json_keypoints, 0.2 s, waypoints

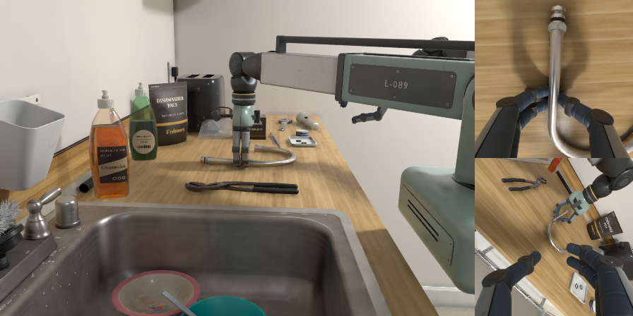R 544 318 1059, 0 81 -58, 56 48 68, 39, tips 0 -29 146, 12 27 147, -12 27 147. L 518 590 926, 0 0 -100, 100 -9 0, 9, tips 0 13 144, 12 -14 146, -12 -14 146. Camera -615 523 1227, 97 7 -25, 7 -100 1
{"right": {"points": [543.9, 219.9, 1129.0, 527.4, 303.4, 1039.4, 560.1, 331.8, 1079.2], "thumb": [0.0, -28.7, 145.7], "index": [11.5, 27.3, 146.9], "middle": [-11.5, 27.3, 146.9]}, "left": {"points": [517.8, 590.3, 1045.6, 532.5, 589.1, 925.6, 503.3, 591.9, 925.6], "thumb": [0.0, 12.8, 144.2], "index": [11.5, -13.6, 145.6], "middle": [-11.5, -13.6, 145.6]}}

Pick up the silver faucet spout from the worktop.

{"right": {"points": [544.0, 220.3, 1128.9, 527.2, 303.5, 1039.1, 560.4, 332.3, 1079.2], "thumb": [0.0, -28.7, 146.0], "index": [11.5, 27.6, 147.0], "middle": [-11.5, 27.6, 147.0]}, "left": {"points": [517.6, 590.1, 1049.6, 527.9, 589.1, 929.6, 507.8, 591.0, 929.6], "thumb": [0.0, -19.1, 123.9], "index": [11.5, 12.7, 133.1], "middle": [-11.5, 12.1, 132.7]}}
